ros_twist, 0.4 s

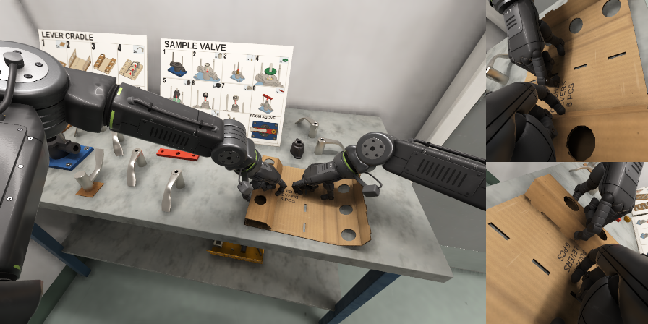R 520 -87 881, 1 1 -100, 6 100 1, 29, tips 13 11 90, 13 68 91, 5 36 62, -8 34 55, -18 33 50. L 480 34 900, -6 9 -99, -54 84 11, 43, tips 8 -2 97, 15 -78 98, 5 -37 62, -9 -34 55, -18 -33 50. Base. Camera 131 16 1349, 71 14 -69, 20 -98 0

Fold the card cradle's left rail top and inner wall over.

right_twist: {linear: {x: 0.000, y: 0.000, z: 0.000}, angular: {x: 0.00, y: 0.00, z: 0.00}}
right_gripper: {position: 0.030}
right_thumb: {thumb_x: 0.000, thumb_y: 0.000, thumb_z: 0.000}
right_index: {index_x: 0.000, index_y: 0.000, index_z: 0.000}
right_middle: {middle_x: 0.000, middle_y: 0.000, middle_z: 0.000}
right_ring: {ring_x: 0.000, ring_y: 0.000, ring_z: 0.000}
right_little: {little_x: 0.000, little_y: 0.000, little_z: 0.000}
left_twist: {linear: {x: -0.001, y: -0.007, z: 0.005}, angular: {x: 0.01, y: -0.02, z: 0.06}}
left_gripper: {position: 0.026}
left_thumb: {thumb_x: 0.006, thumb_y: -0.005, thumb_z: -0.001}
left_index: {index_x: -0.001, index_y: 0.006, index_z: 0.000}
left_middle: {middle_x: 0.000, middle_y: 0.000, middle_z: 0.000}
left_ring: {ring_x: 0.000, ring_y: 0.000, ring_z: 0.000}
left_little: {little_x: 0.000, little_y: 0.000, little_z: 0.000}
cmd_vel: {linear: {x: 0.000, y: 0.000}, angular: {z: 0.000}}
